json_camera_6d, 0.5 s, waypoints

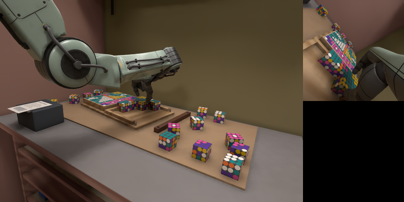R -41 -21 827, -1 73 68, -71 -48 51, 29, tips 20 23 148, 19 90 150, 8 52 89, -13 48 79. Base. Camera 296, 4 -96 -28
{"arm": {"position": [-0.041, -0.021, 0.827], "rotation": [-0.707, 0.475, -0.523, -0.707, -0.485, 0.515], "gripper": 0.029, "thumb": [0.020, 0.023, 0.148], "index": [0.019, 0.090, 0.150], "middle": [0.008, 0.052, 0.089], "ring": [-0.013, 0.048, 0.079]}, "base": [0.000, 0.000, 0.000]}

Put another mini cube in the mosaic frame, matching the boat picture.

{"arm": {"position": [-0.216, -0.044, 0.818], "rotation": [-0.272, 0.447, -0.852, -0.955, -0.236, 0.180], "gripper": 0.029, "thumb": [0.020, 0.023, 0.148], "index": [0.019, 0.089, 0.150], "middle": [0.008, 0.053, 0.090], "ring": [-0.013, 0.048, 0.079]}, "base": [0.000, 0.000, 0.000]}
